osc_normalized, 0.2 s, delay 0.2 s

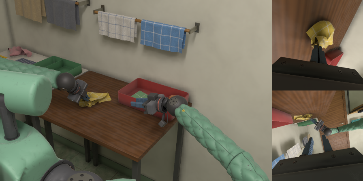R 640 -52 186, 0 97 -24, -100 0 0, 30. L 694 299 60, 65 2 -76, 76 3 65, 2. Camera -357 -710 903, 73 48 -48, 56 -83 2

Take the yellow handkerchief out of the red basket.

[0.000, 0.002, 0.000, 0.000, 0.000, 0.000, 0.45, -0.072, -0.002, -0.053, -0.006, -0.082, 0.001, 0.94]
